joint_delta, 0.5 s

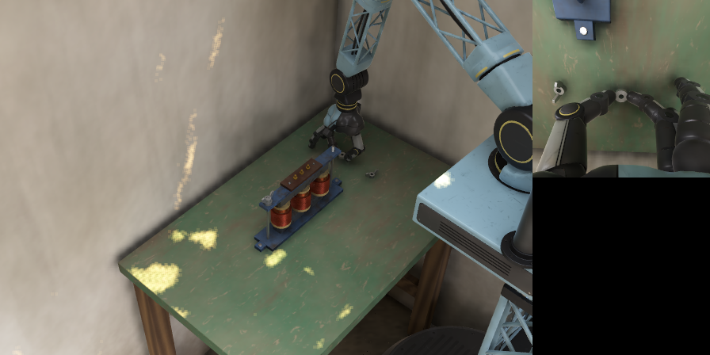R joints 11 61 1 107 -4 13 -11, 645 -105 829, -1 0 -100, 100 7 -1, 17, tips 0 -21 175, 30 95 176, 0 19 177, -30 96 176. Torso joints 699. Camera -344 1143 2269, 52 -49 -70, -69 -72 -1

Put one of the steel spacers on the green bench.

R499504499500500493500485t500506498i500500500m500492497r500500500
